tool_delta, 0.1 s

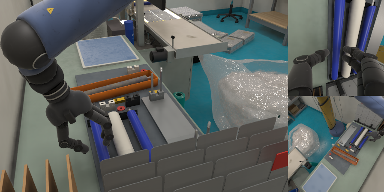R -149 491 529, 32 94 11, 89 -34 30, 41, tips 0 -32 177, 15 31 178, -15 31 178. Base. Camera 1442, -1 54 84, 100 2 0

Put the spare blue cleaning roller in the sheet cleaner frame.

R501499523500500500500t500500500i500500500m500500500 B500500500
